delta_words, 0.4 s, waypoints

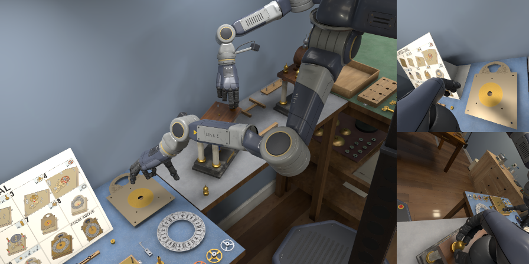R 67 851 1189, 0 100 0, 1 0 -100, 12, tips 15 34 123, 23 62 124, 6 61 124, -10 40 61, -21 40 56. L -189 897 887, 0 100 0, 99 0 -12, 96, tips 13 16 122, 22 -115 120, 4 -116 123, -14 -114 119, -21 -38 54. Base. Camera 1889, -4 63 77, 100 7 0

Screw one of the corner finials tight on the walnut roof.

R right 2 up 1 near 1 cw 37 close 12t502512496i500495499m500494498r500501496l500501497 L right 1 up 1 tipaway 0t499500500i500498499m500499500r500500500l500501501 B500500500
